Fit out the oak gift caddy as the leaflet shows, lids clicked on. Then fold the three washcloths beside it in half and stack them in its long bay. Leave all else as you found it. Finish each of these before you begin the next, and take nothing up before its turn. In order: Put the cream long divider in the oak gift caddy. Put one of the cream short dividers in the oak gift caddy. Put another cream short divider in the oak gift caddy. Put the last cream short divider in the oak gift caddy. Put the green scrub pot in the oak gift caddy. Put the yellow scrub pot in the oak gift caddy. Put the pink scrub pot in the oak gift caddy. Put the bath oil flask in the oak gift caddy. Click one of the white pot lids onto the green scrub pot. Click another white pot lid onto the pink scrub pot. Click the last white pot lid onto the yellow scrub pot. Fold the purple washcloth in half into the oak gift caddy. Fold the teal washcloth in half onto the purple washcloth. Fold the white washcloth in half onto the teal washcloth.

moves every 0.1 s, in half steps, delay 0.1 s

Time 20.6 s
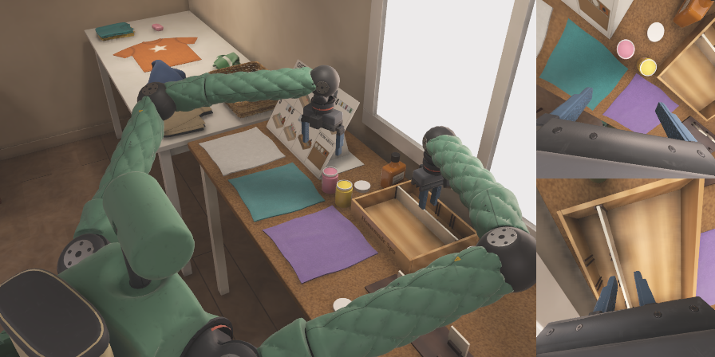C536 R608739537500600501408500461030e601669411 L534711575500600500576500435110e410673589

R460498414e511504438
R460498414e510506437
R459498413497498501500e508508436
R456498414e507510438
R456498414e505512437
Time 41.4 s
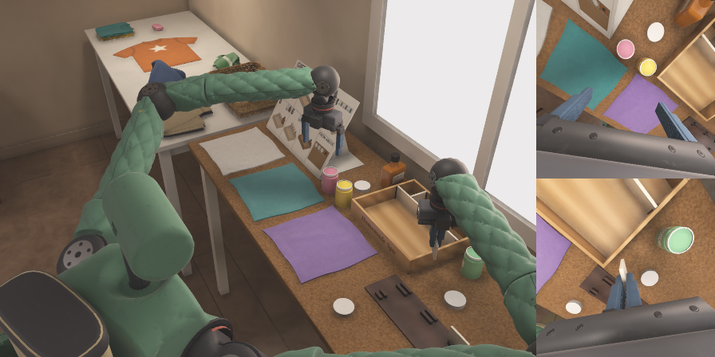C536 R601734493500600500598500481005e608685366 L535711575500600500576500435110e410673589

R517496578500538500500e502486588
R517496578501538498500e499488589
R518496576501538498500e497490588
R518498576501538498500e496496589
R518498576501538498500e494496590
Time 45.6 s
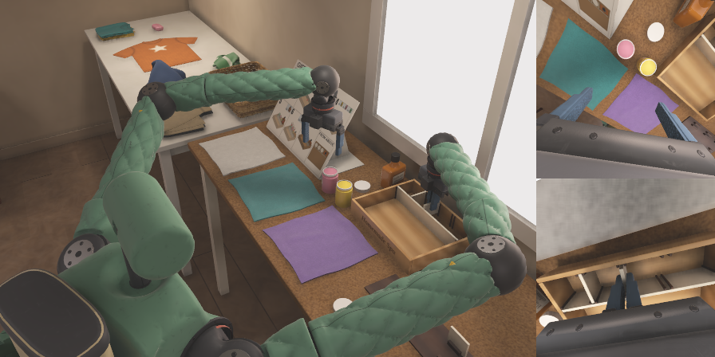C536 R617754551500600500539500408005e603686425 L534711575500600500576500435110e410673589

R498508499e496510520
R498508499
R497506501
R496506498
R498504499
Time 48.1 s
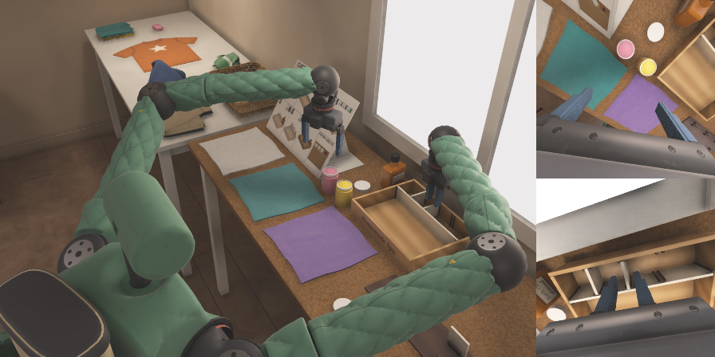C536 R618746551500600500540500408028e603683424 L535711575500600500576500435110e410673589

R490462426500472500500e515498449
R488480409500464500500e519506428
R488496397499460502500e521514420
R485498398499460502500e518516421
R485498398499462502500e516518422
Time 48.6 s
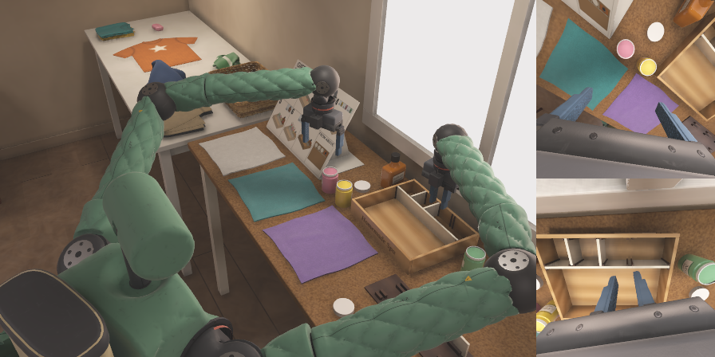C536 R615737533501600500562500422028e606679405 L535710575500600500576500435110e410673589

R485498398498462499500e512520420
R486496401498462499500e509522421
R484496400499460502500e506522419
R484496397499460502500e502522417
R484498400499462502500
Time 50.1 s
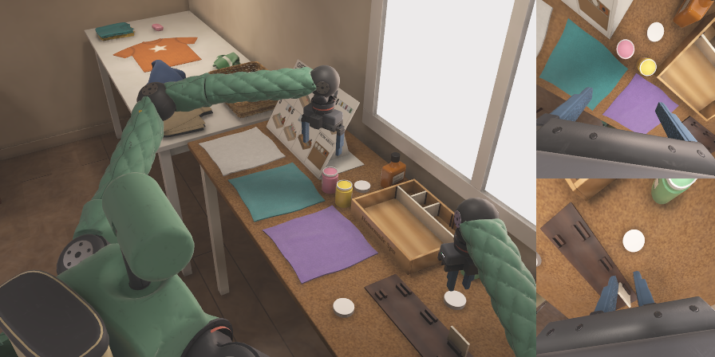C536 R605737454500600500599500515028e600700329 L535711575500600500576500435110e410673589

R487506411497464501500
R489522425498468499500
R493550455500482500500
R495572479
R498568495
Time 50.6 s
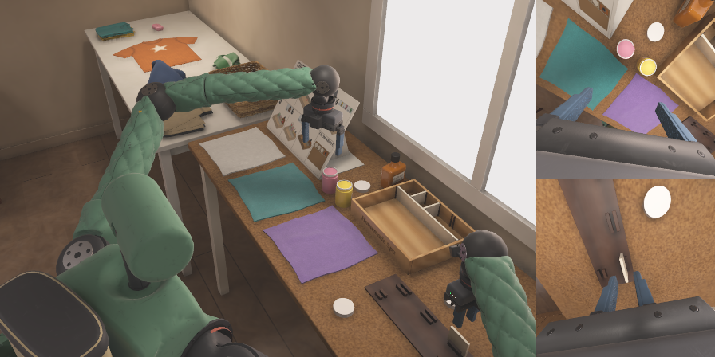C536 R603743434500600500591500542028e591711311 L534710575500600500576500435110e410673589

R496550498
R496532500
R496522500
hold
R498500499
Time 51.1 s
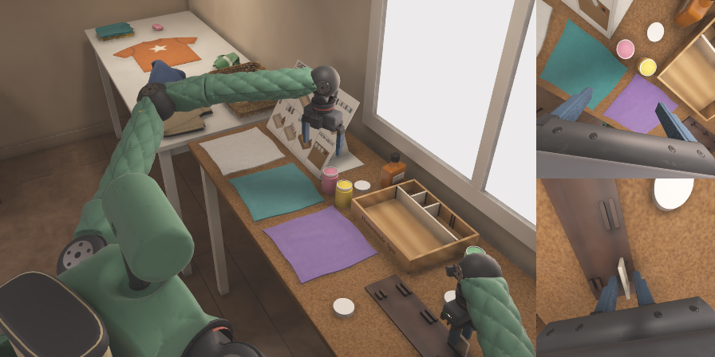C536 R603756433500600500591500542028e590714308 L535711575500600500576500435110e410673589

hold
hold
R497496501500500500472
hold
hold
hold
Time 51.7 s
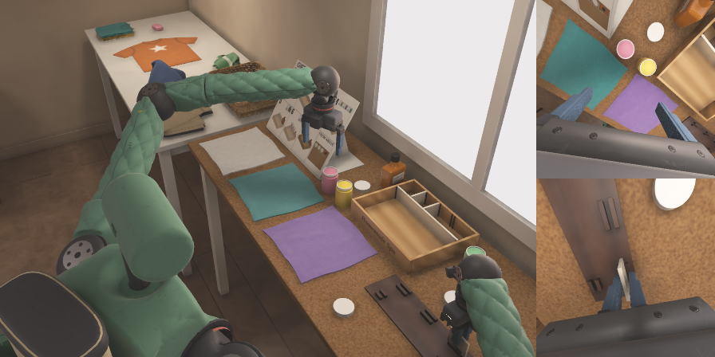C536 R603756433500600500591500542005e590714308 L535711575500600500576500435110e410673589

hold
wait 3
R498486499
R498474499
R496458500
R496444500
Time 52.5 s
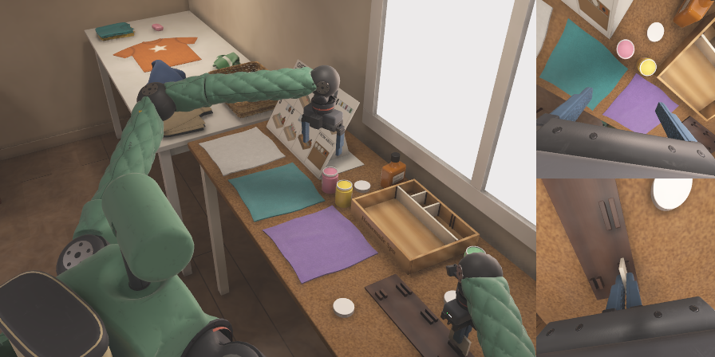C536 R603754433500600500591500542005e590714308 L535711575500600500576500435110e410673589

R496422503
R500412509e516470529
R502426529498510499500e525462541
R507448550498524499500e532454559
R510474569500532500500
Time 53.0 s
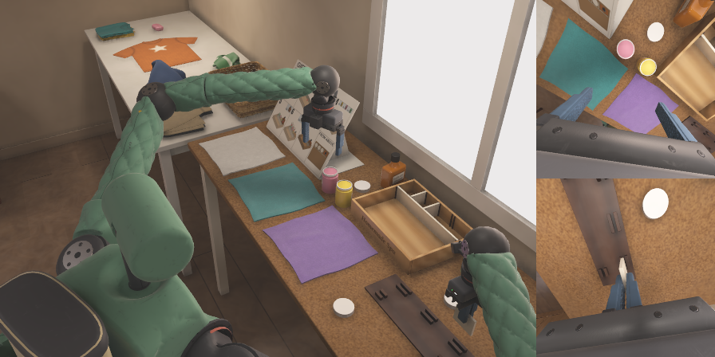C536 R603737436500600500592500540005e593709313 L534710575500600500576500435110e410673589

R514490578500536500500
R514498583500538500500
R513498585501538498500
R513498585501538498500
R513496585501540498500e526460585
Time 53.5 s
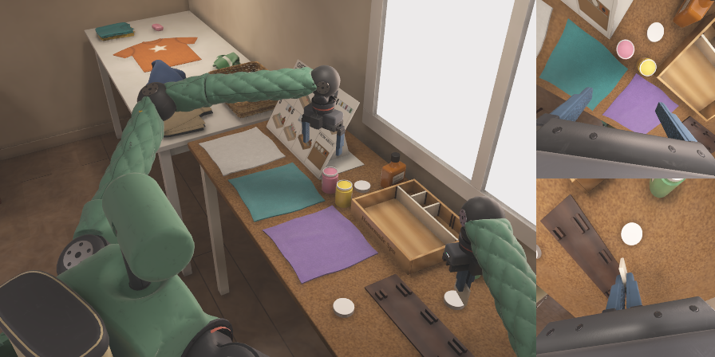C536 R607734455500600499600500509005e601698331 L535711575500600500576500435110e410673589

R514498583501538498500
R514496583501538498500
R513498585501538498500
R513498585503538499500
R514498583503538499500e513474589
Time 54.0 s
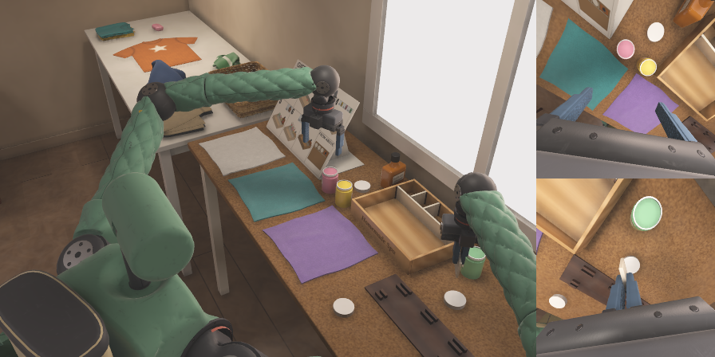C536 R611734478500600499597500475005e607690352 L535711575500600500576500435110e410673589

R512498582501538498500
R511496584501538498500
R513496585500538500500
R515496584501538498500e502484595
R514498583501538498500e500484596
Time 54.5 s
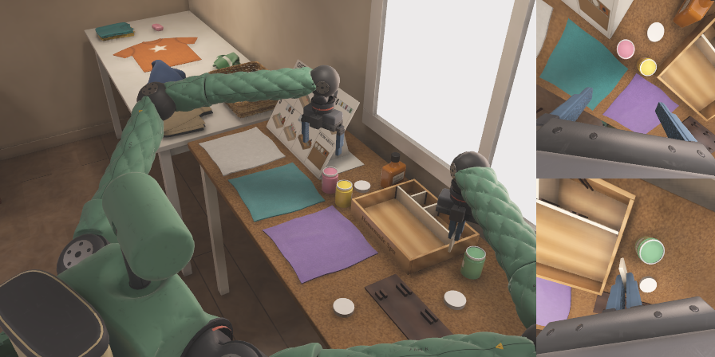C536 R616735500500600499582500443005e609684373 L535711575500600500576500435110e410673589

R512496582501538498500e497488597
R512496582501538498500e494492597
R514498583501536498500e492496598
R514498583501536498500e490498602
R512504577501536498500e489504594
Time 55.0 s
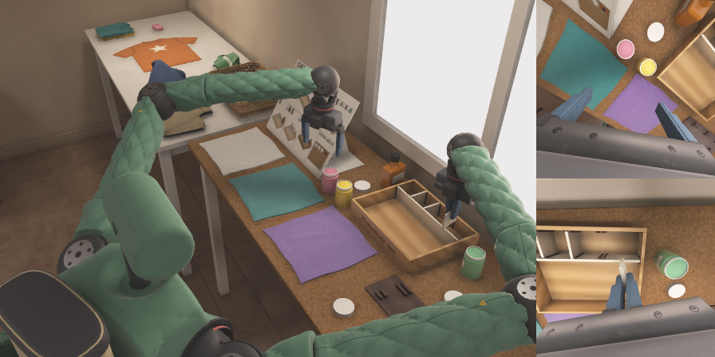C536 R620735521500600499559499419005e608680395 L535711575500600500576500435110e410673589

R509512562501530498500e490508581
R507524541503518499500e494516561
R505528521
R502526508
R501520503500500500500
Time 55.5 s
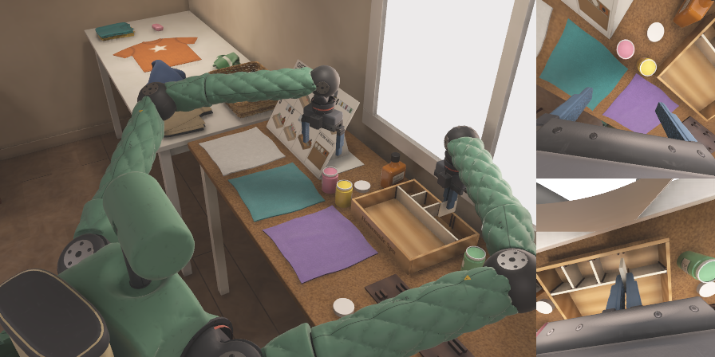C536 R623740536500600500540500408005e606681409 L535711575500600500576500435110e410673589

R497510501
hold
hold
hold
hold
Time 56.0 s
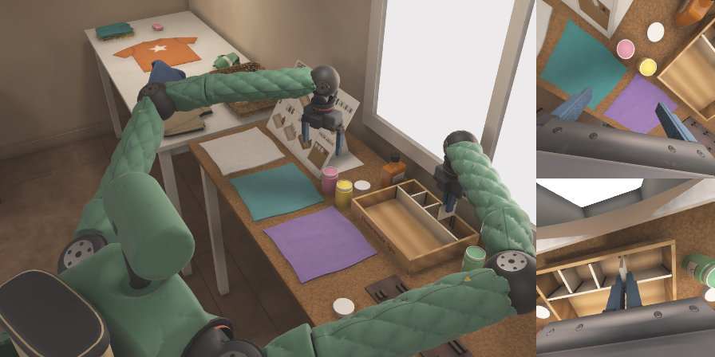C536 R623743536500600500540500408005e606682410 L534710575500600500576500435110e410673589

R499498502
hold
R497502501
R497506501
R498508499
R498508499
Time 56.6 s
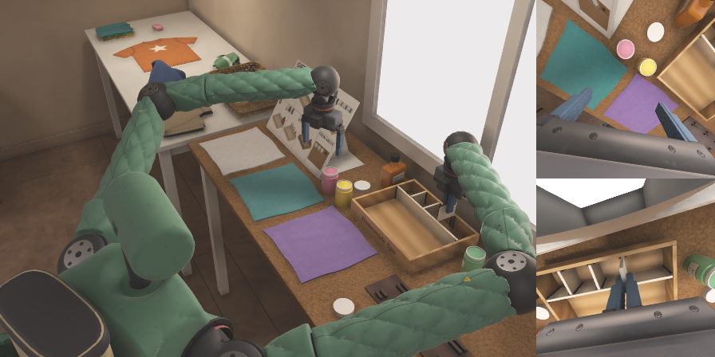C536 R624744536500600500540500408005e606683410 L535711575500600500576500435110e410673589

R496508498
R496510500
R497510501
R497508501
R498508499
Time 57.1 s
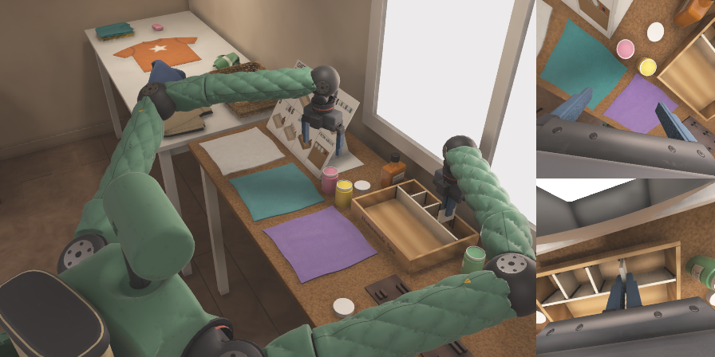C536 R624748536500600500540500408005e607684410 L535710575500600500576500435110e410673589

R496508498
R496508498
R496508500
R497508501e497506521
R497508501
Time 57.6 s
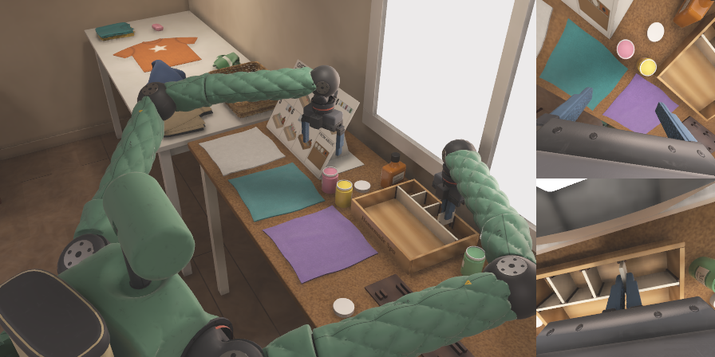C536 R624751536500600500540500408005e607686410 L535711575500600500576500435110e410673589

R497506501
R496510498
R498510499
R498510499
R497508501
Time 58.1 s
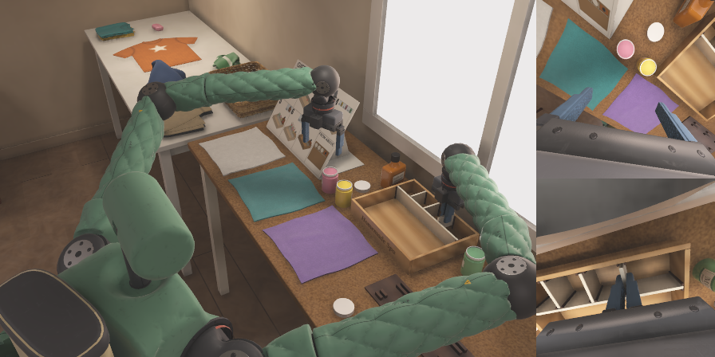C536 R624754536500600500540500408005e607686410 L535711575500600500576500435110e410673589

R496508500
R496508500
R496508498
R498506499
R498496499
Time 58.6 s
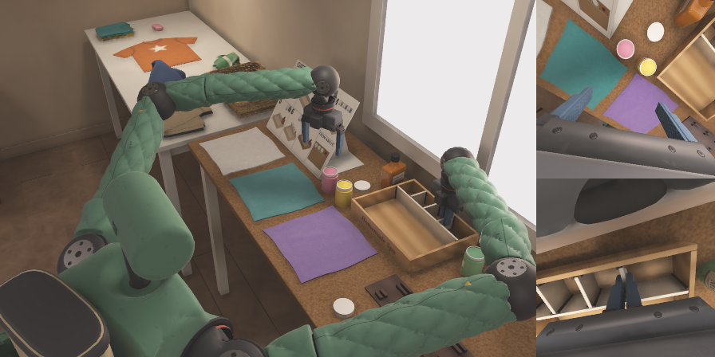C536 R624757536500600500540500408005e607688410 L535710575500600500576500435110e410673589

hold
hold
hold
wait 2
R496496500500500500523
hold
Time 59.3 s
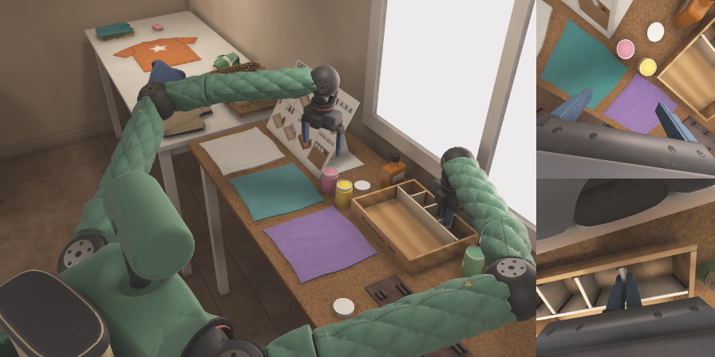C536 R624757536500600500540500408005e608688410 L535711575500600500576500435110e410673589

hold
hold
R498496499
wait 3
R497482501
R497462501
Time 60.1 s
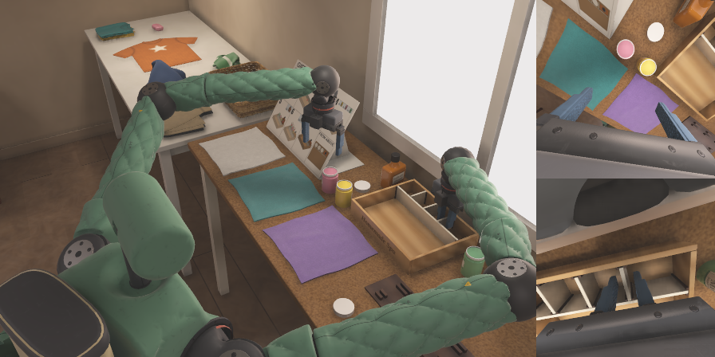C536 R624756536500600500540500408028e608688410 L535711575500600500576500435110e410673589

R496440498
R496428495500502500504e491478516
R500428484500510500500
R502442471500518500510
R505464457500526500500
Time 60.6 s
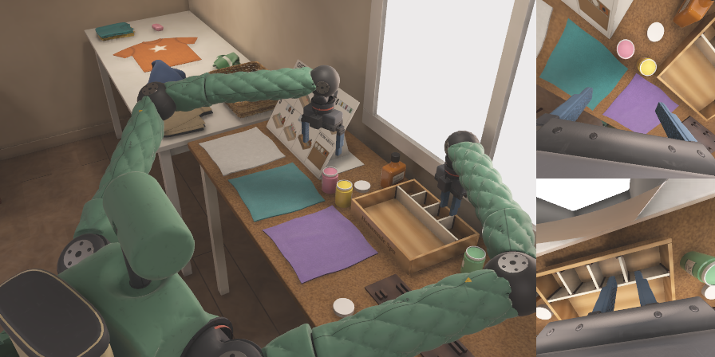C536 R624742534500600500536500407038e606682409 L534710575500600500576500435110e410673589

R505480450500532500507
R506490444498536499500
R506490444498536499507e503498465
R506492444500536500500e503498465
R506492444500536500506
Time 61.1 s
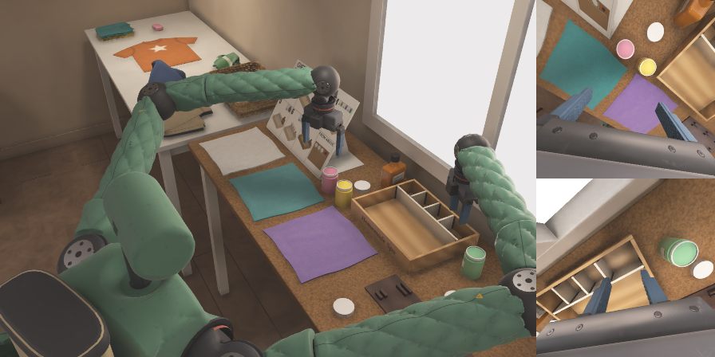C536 R626738521500600500507500400052e607680396 L535711575500600500576500435110e410673589

R506494444500536500500
R507494442500536500507
R507494442500536500500
R505492441500536500506
R506492444500536500500e500502463
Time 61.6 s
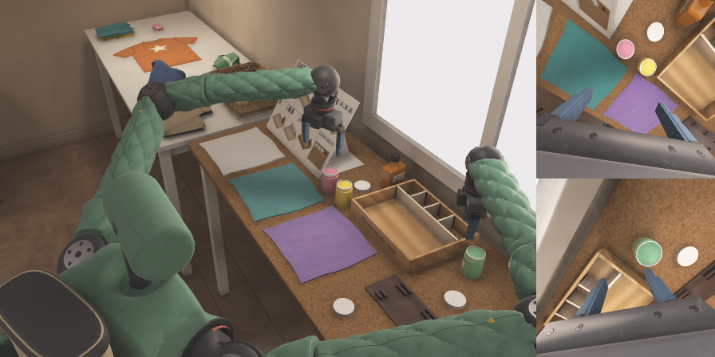C536 R628737506500600500474500403071e608680382 L535711575500600500576500435110e410673589

R505494446500536500504
R505498455498530499500
R502508462498522499500
R500518479500512500500
R499524490
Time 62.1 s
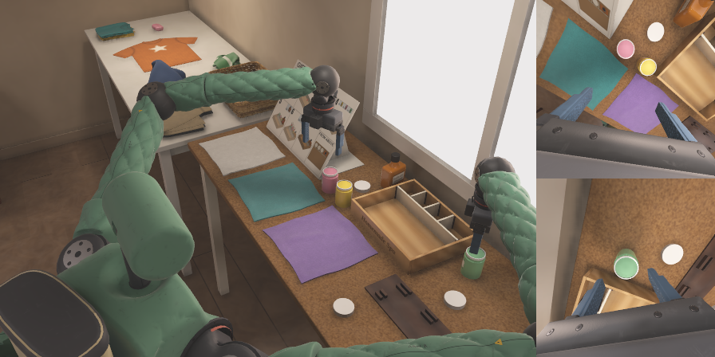C536 R630738494501600500450500413075e608681370 L535710575500600500576500435110e409673589

R496516498
hold
hold
hold
hold
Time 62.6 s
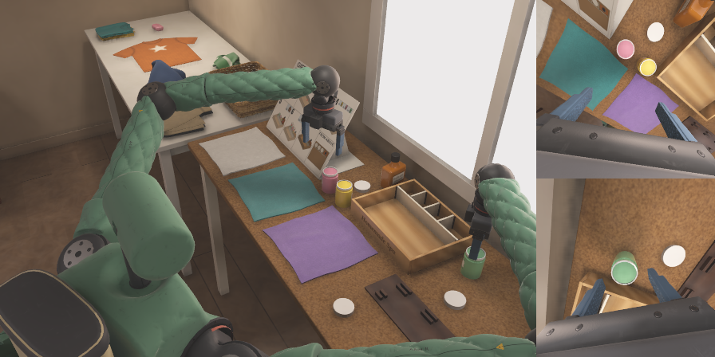C536 R630741494500600500450500414075e608683368 L535711575500600500576500435110e410673589

R498508499
R500520500
R500532500e504510518
R500538500e505510521
R498532499
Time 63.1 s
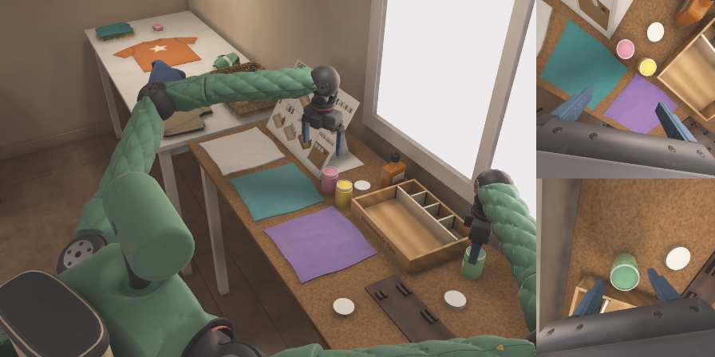C536 R630747494500600500450500414075e608684368 L535711575500600500576500435110e410673589

R498524499
R496512498
hold
hold
hold
R497496501500500500460
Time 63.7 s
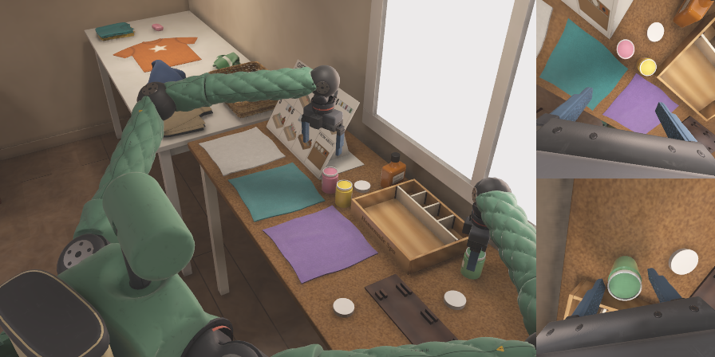C536 R630752494500600500450500414075e609686369 L535710575500600500576500435110e410673589

R497496501500500500460
R497496501500500500460
R498496499500500500460
R498496499500500500490
R498496499500500500490
R496496498500500500490
hold
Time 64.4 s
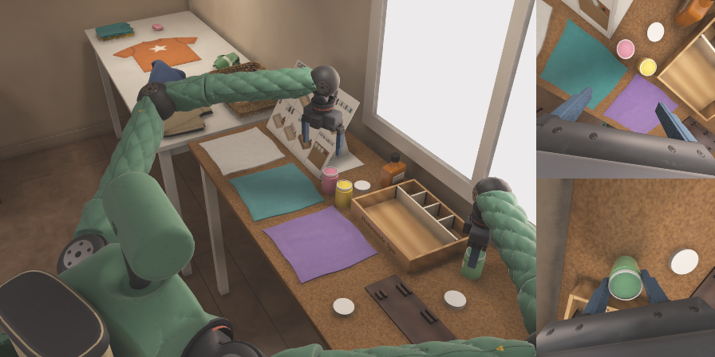C536 R631752494500600500450500414053e609686369 L535711575500600500576500435110e410673589

hold
R497496501
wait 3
R498482499
R498466499
R496444500
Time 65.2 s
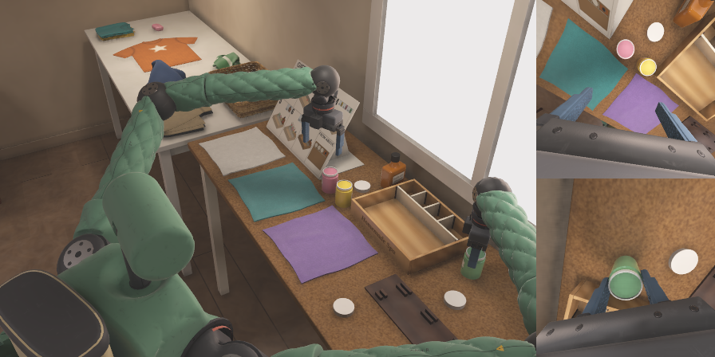C536 R631751494500600500450500414053e609686369 L535711575500600500576500435110e410673589

R496430500e497478519
R496418503e494470519
R494416506500498500500
R488428525498492499500
R483444548498484499500
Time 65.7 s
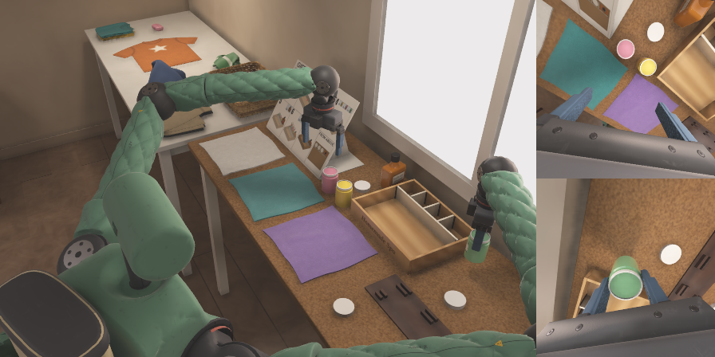C536 R630734494500600500450500413053e607680369 L534710575500600500576500435110e409673589

R478470565500476500500
R475486575500474500500e499488584
R473496579501474498500e498490590
R472494580501472498500e496494594
R472496576500472500500e495500591
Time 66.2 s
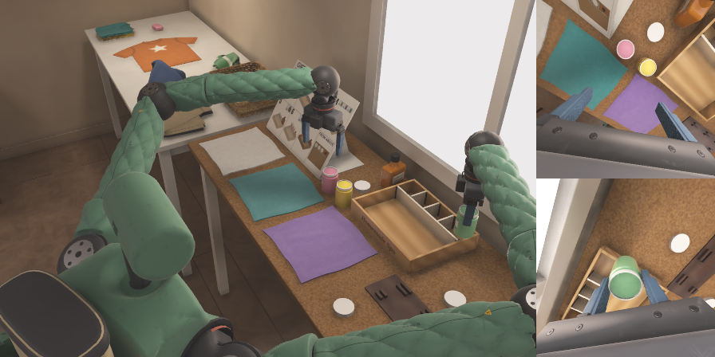C536 R625727511500600499468500405053e607675385 L535711575500600500576500435110e410673589

R474496577500474500500e493502592
R473494579501474498500e490502593
R473496579501474498500e488506596
R473494579500474500500e485508597
R474494577502472501500e484510592
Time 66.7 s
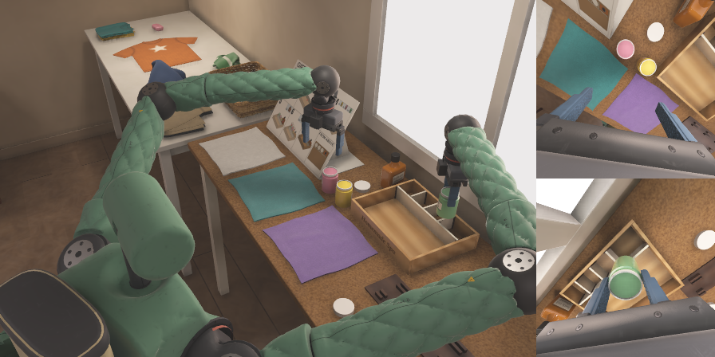C536 R619728531500600499492499400053e604674405 L535711575500600500576500435110e410673589

R473496579502472501500e480510594
R473496579501472498500
R472494580501474498500
R473496579501474498500
R474496577500474500500
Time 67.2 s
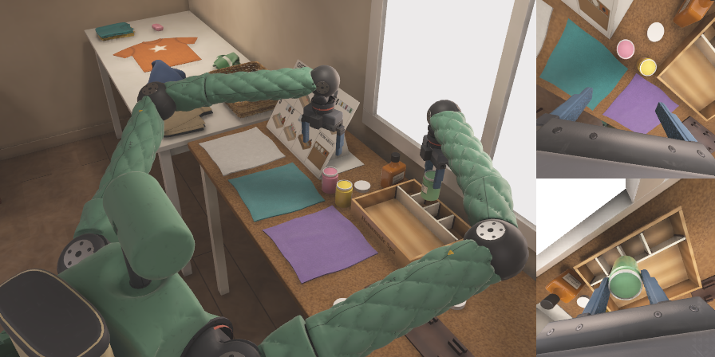C536 R613727552500600500516500401053e600674425 L535711575500600500576500435110e410673589

R474496577500472500500e463516601
R477504572500474500500e462520593
R481510560501480498500e467526580
R488522539501488498500e478530561
R495526518
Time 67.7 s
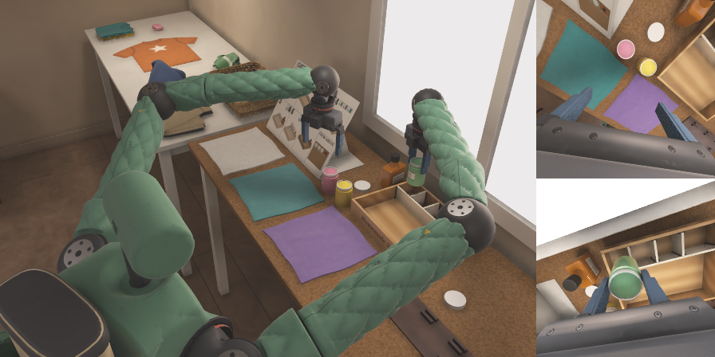C536 R607729571500600500538500407053e592677444 L534711576500600500576500435110e410673589

R501524503
R500516500
hold
hold
hold
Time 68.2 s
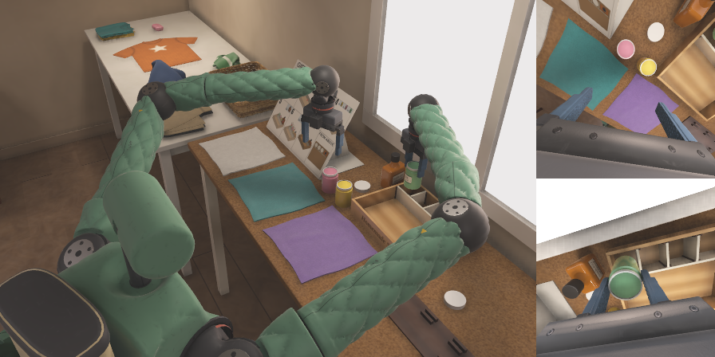C536 R607735574500600500540500408053e592680447 L534711576500600500576500435110e409673589

hold
R499496497
R500496496
hold
R500496496
hold
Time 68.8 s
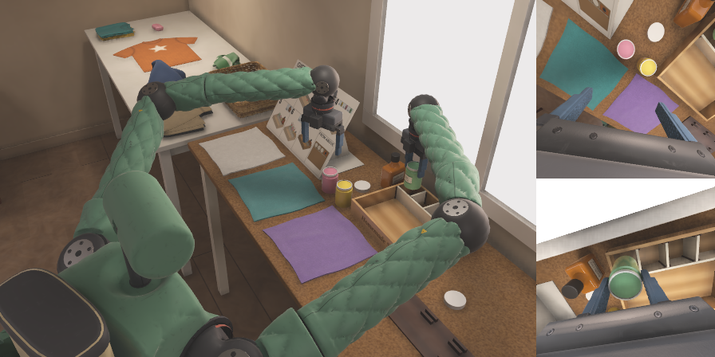C536 R607735574500600500540500408053e592680447 L534711576500600500576500435110e409673589

hold
hold
R498500499
R498506499
R498508499
R499508497
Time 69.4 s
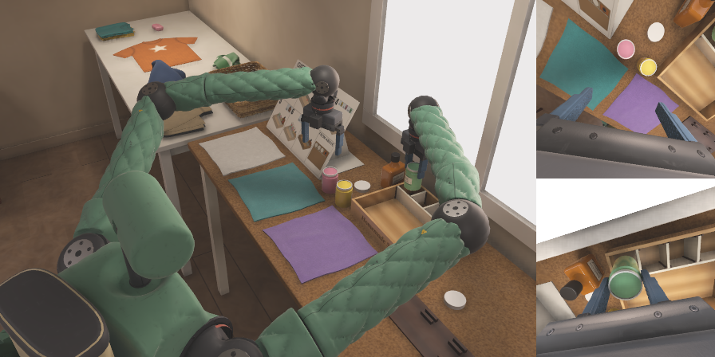C536 R607736574500600500540500408053e592680447 L534711576500600500576500435110e410673589

R499508497
R499508497
R499506497
R499506497502500501500
R498508499
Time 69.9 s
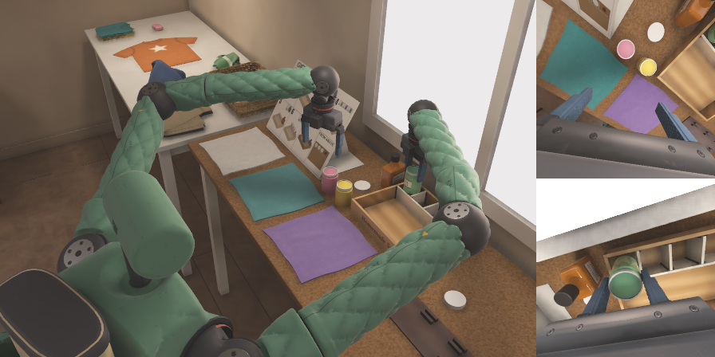C536 R607740574500600500540500408053e593682447 L534711576500600500576500435110e410673589

R498508499
R498506499
R499506497
R499508497e492514523
R499508497
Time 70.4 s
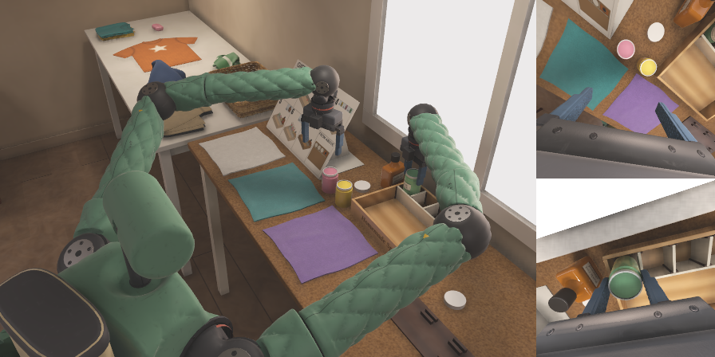C536 R607743574500600501540501408053e594684446 L534711576500600500576500435110e410673589

R497506496
R497506496
R498508499
R498508499
R498508499
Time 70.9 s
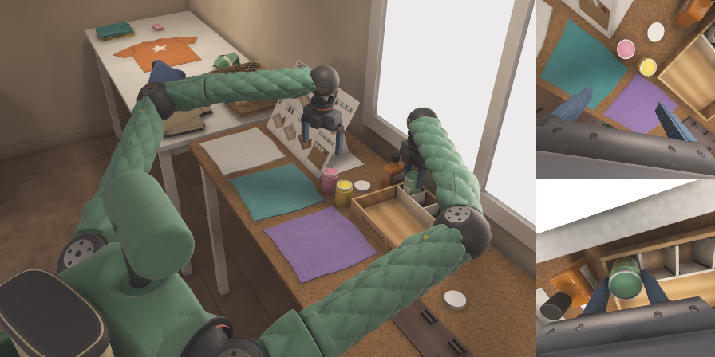C536 R607746574500600501540501408053e594684446 L534710576500600500576500435110e409673589

R499508497
R499508497
R499508497
R499506497
R497506496
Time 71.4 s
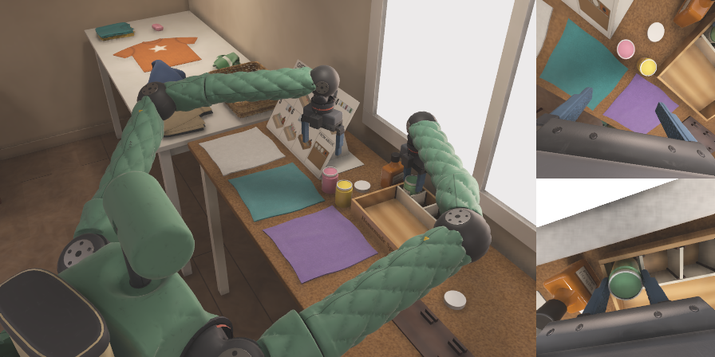C536 R607749574500600501540501408053e594686446 L534711576500600500576500435110e410673589

R496506498
R498506499
hold
R499496497
hold
